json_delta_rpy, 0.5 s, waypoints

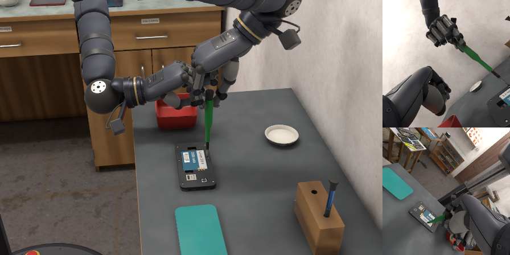R 488 -78 1020, -9 8 -99, -95 -31 6, 1, tips 16 37 124, 17 62 125, 7 45 63, -10 43 56, -22 42 51. L 482 34 961, 84 22 -49, -51 4 -86, 0, tips 21 -44 81, 17 -48 124, 6 -44 74, -10 -40 66, -23 -38 60. Base. Camera 509 -868 1489, -6 83 -56, 100 7 -1

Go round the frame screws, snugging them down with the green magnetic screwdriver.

{"right": {"position": {"x": 0.2, "y": -0.3, "z": 0.8}, "rotation": {"roll": 0.1, "pitch": -1.5, "yaw": 0.0}, "grip": 0.00, "thumb": {"thumb_x": 4.1, "thumb_y": 22.1, "thumb_z": -9.1}, "index": {"index_x": 1.7, "index_y": -21.3, "index_z": -8.9}, "middle": {"middle_x": 0.0, "middle_y": 0.1, "middle_z": 0.0}, "ring": {"ring_x": -0.3, "ring_y": -0.6, "ring_z": 0.5}, "little": {"little_x": 0.4, "little_y": 0.1, "little_z": 0.1}}, "left": {"position": {"x": -0.7, "y": -0.5, "z": 0.0}, "thumb": {"thumb_x": 0.7, "thumb_y": -0.9, "thumb_z": 0.3}, "index": {"index_x": -0.4, "index_y": 0.2, "index_z": 0.6}, "middle": {"middle_x": -0.1, "middle_y": -0.2, "middle_z": 0.7}, "ring": {"ring_x": 0.3, "ring_y": 0.1, "ring_z": -0.3}, "little": {"little_x": 0.0, "little_y": 0.0, "little_z": -0.1}}, "base": {"forward": 1.1, "left": -0.1, "turn_left": 0.0}}
